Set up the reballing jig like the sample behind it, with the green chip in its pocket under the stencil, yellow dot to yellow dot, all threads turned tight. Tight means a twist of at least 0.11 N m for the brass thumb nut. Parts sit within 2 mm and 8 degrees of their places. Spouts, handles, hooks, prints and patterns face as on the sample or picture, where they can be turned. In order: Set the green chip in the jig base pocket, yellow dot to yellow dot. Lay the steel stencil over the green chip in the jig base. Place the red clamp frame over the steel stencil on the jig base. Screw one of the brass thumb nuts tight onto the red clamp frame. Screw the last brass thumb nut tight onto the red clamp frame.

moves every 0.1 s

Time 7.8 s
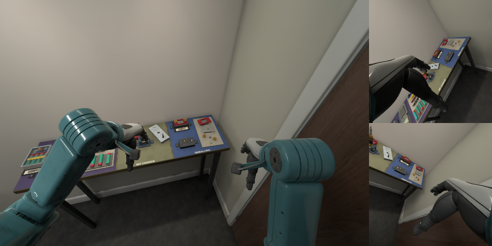C544 R546604309500600500517500599096t515488623i521606624m504606625e552613243 L463604322500600500483500401096t515512623i521394624m504394625e411603271

hold
B502502502
B509507508
B517514516
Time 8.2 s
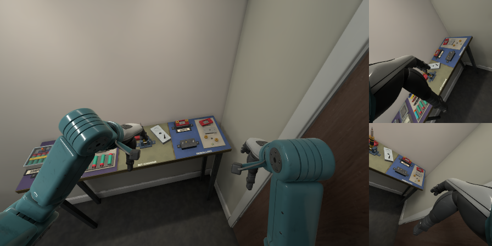C544 R546604310500600500517500599096t515488623i521606624m504606625e552613243 L462603323500600500483500401096t515512623i521394624m504394625e411603271

B526521524
B533527530
B539532536
B544537541
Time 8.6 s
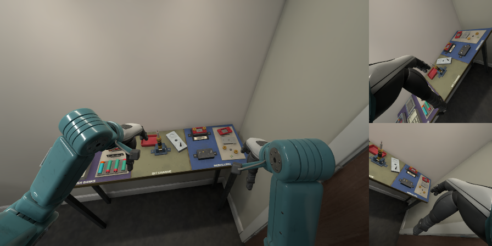C544 R546604309500600500517500599096t515488623i521606624m504606625e554613240 L462603322500600500483500401096t515512623i521394624m504394625e413603270

B548540545
B550542547
B550543547
B549542546
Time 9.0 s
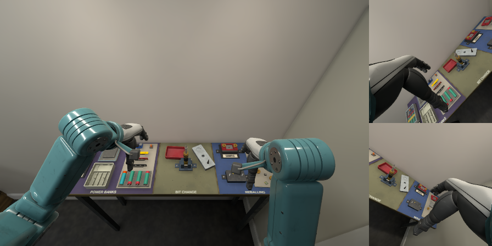C544 R546604309500600500517500599096t515488623i521606624m504606625e554613239 L463604322500600500483500401096t515512623i521394624m504394625e413603269

B547540545
B544537542
B539533537
B533527530
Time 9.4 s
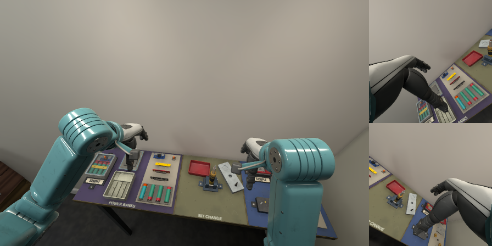C544 R546604309500600500517500599096t515488623i521606624m504606625e554613240 L463604322500600500483500401096t515512623i521394624m504394625e413603269

B525521524
B517515517
B509508509
hold
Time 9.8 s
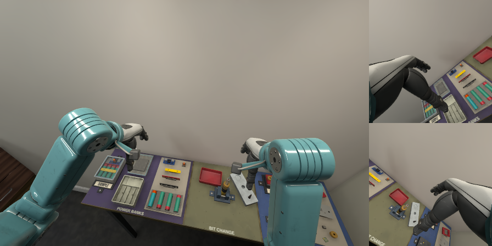C544 R546604309500600500517500599096t515488623i521606624m504606625e553613243 L463604322500600500483500401096t515512623i521394624m504394625e411603270

hold
hold
hold
hold
